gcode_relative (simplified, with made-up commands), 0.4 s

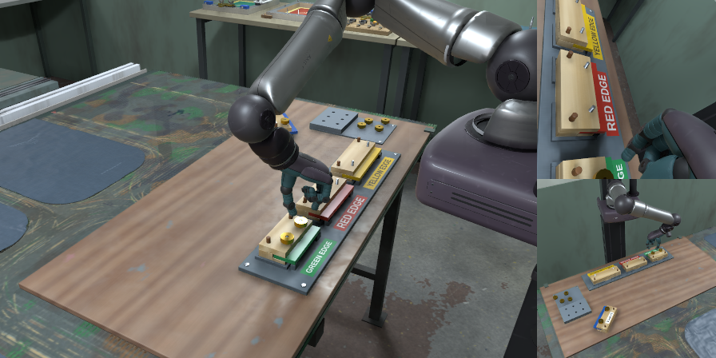R 349 153 89, 0 -1 -100, -43 -90 1, 19, tips 15 23 124, 15 70 125, 6 44 74, -10 41 66, -21 39 59. Base. Camera -96 808 602, 55 -67 -50, -77 -64 1

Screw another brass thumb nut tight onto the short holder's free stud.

G91 G1 X0.7 Y-0.2 Z-12.0 A0.2 B0.0 C4.8 S19.5
